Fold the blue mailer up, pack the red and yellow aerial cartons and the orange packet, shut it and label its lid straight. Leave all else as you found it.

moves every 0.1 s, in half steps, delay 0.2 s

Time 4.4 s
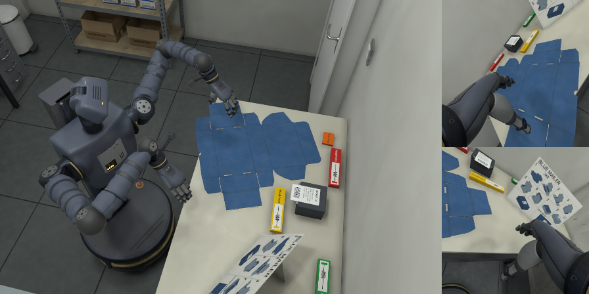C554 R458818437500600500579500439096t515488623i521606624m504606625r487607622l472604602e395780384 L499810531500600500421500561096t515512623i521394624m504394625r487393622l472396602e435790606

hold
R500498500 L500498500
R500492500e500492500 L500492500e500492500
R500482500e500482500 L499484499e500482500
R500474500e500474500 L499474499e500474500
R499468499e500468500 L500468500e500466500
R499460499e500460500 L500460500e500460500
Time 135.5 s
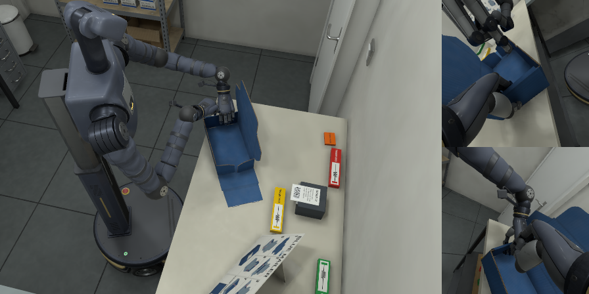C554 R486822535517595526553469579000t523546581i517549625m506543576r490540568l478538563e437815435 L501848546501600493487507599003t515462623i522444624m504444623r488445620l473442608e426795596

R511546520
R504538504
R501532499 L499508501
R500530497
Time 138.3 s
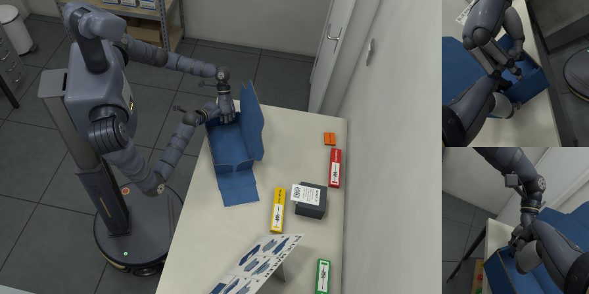C554 R490834542521593531554463575000t521544580i517547624m506544574r490540566l478539560e433816438 L502849546502600497486503599003t514462623i521443624m505443624r488444620l473442608e427795596

Ri500501500 Lt500502500i500497500m500497500r500497500l500497500
Lt500502500i500497500m500496500r500496500l500496500
Ri500501500 Lt500502500i500496500m500496500r500496500l500496500
Ri499503501 Lt501502500m500499500
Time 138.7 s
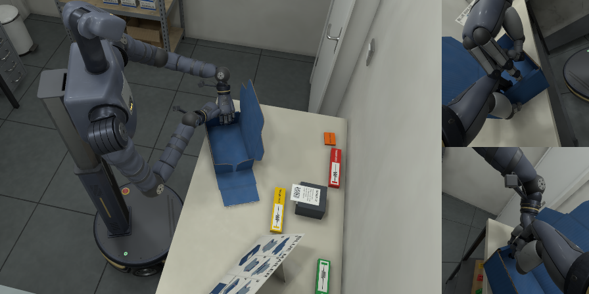C554 R489834542521593531554462575000t521544580i517549625m506544574r490540566l478539560e433816438 L501848546502600497486503599007t514464624i521442624m505442624r488443620l473441608e427795596

Ri499504501 Li500501500
Ri499502501 Lt501503500i500500501m500499500r500498501l500497500
Ri500501500m499500501 Li500499501m500498501r500497501
Lt500503501i500498501m500497501l499497501
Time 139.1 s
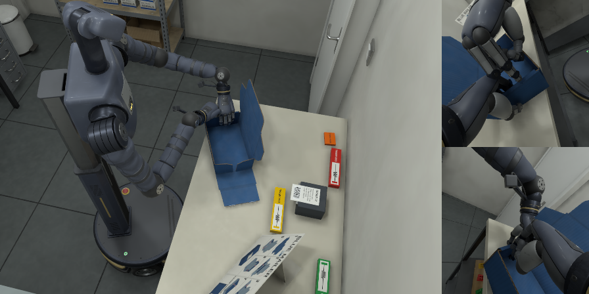C554 R489834542521593531554462575000t521544580i517550625m506544574r490540566l478539560e433816438 L501849546501600497487504599013t514467624i521438624m505439624r488439620l473437609e427795596

Ri499500500 Li500498500
Ri499502501
Ri501496499m501500500
hold
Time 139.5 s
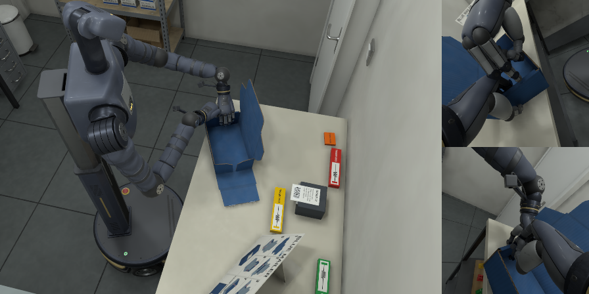C554 R489834542521592531554462575000t521544580i517550625m506544575r490540566l478539560e433816438 L501849546501600497487504599018t515470624i522437625m505437625r488436621l473433609e427795596

hold
Ri500496499m500500499
hold
L504504504r499499500
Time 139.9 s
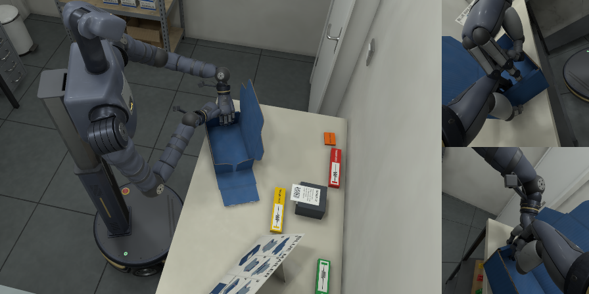C554 R489834542521593531554462575000t521544580i517549625m506543575r490540566l478539560e433816438 L501849546501600497487504599020t515471624i522436625m505436625r488436621l472433609e427795596

hold
Ri500498500
hold
Ri500498499
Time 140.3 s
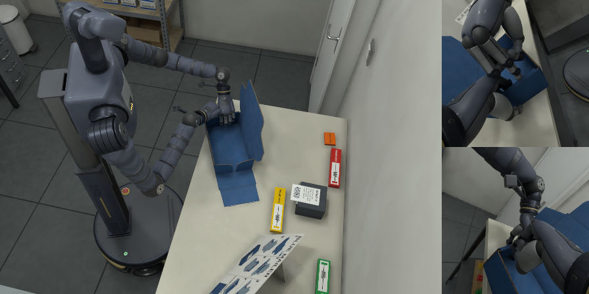C554 R490834542521593531554462575000t521544580i517548624m506543574r490540566l478539560e433816438 L501849546501600497487504599020t515471624i522436625m505436625r487435621l472433609e427795596

Ri501496499
R500514497491504506500i500498499
R500492494487508507500i500497499
R503460486489508505500
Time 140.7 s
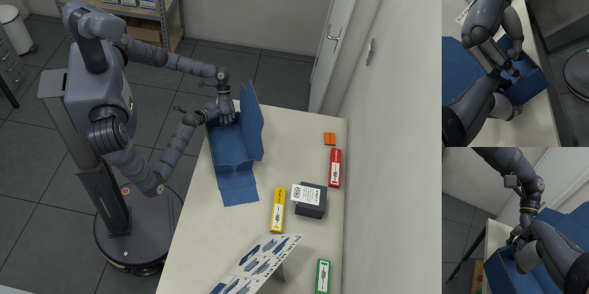C554 R490834542521593531554462575000t521544580i517549625m506543574r490540566l478539560e433816438 L501849546501600497487504599020t515471625i522436625m505436625r487435621l472433609e427795596

R505428473e527490496
R502442476499502501500i500501500e531488486
R499476487
hold
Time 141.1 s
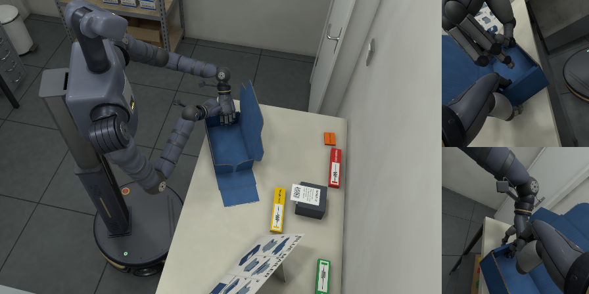C554 R490826539519595524559469575000t521544580i518546624m506543574r490540566l478539560e435815439 L502849547501600496487504599020t515471625i522436625m505436625r487435621l472433609e427795596

Ri500501501
R501502501
L500500500
R503498483499502501500e513496485 Lt500507500i499493500m499493500r500494500l500494500
